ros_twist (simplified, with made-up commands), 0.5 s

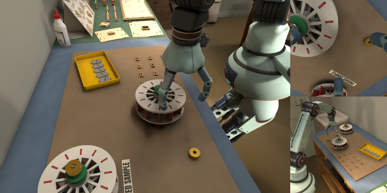R 373 413 159, -1 0 -100, -34 94 0, 110, tips 0 -69 147, 52 30 147, -52 30 147. Base. Camera 444 801 487, 3 -75 -66, -100 -4 0

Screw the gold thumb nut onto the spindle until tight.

twist: {linear: {x: -0.063, y: 0.113, z: -0.005}, angular: {x: 0.00, y: 0.01, z: 1.05}}
gripper: {position: 0.071}
thumb: {thumb_x: 0.000, thumb_y: 0.029, thumb_z: 0.000}
index: {index_x: -0.029, index_y: -0.017, index_z: 0.000}
middle: {middle_x: 0.029, middle_y: -0.017, middle_z: 0.000}
cmd_vel: {linear: {x: 0.000, y: 0.000}, angular: {z: 0.000}}
